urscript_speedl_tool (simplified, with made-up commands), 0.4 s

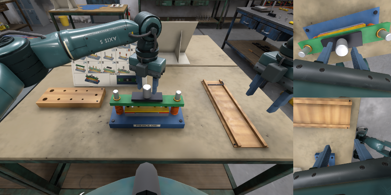R 331 266 276, 0 100 -1, 26 -1 -97, 62. L 2 311 384, 0 100 0, 89 0 -45, 50. Base. Head 0 43. Camera 478, 0 68 73, 100 0 0

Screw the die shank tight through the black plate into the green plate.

right: speedl(in_tool([0.000, 0.000, 0.000, 0.00, 0.00, 0.00]), a=5)
right: rq_move(111)
left: speedl(in_tool([-0.069, -0.071, -0.106, 0.00, 0.00, -0.52]), a=5)
left: rq_move(140)
set_base([0.000, 0.000, 0.000])
set_head([0.00, 0.00])
